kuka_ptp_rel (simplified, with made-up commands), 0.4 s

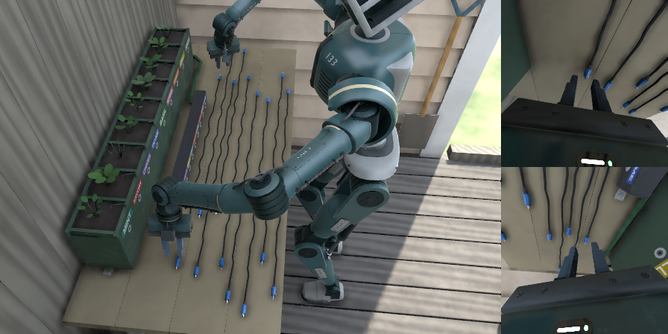R joints 104 49 -123 100 -100 74 -65, 489 -319 953, 12 -26 -96, 89 46 -2, 26. L joints 83 52 -109 73 -104 74 -59, 512 448 873, -2 31 -95, -100 -7 -1, 26. Torso joints 449. Base. Camera 214 1028 1961, 8 -64 -76, -99 -12 -1

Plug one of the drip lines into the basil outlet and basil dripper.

R: PTP_REL {A1 -7.72, A2 -3.29, A3 -1.60, A4 -14.41, A5 1.39, A6 -3.78, A7 6.79}
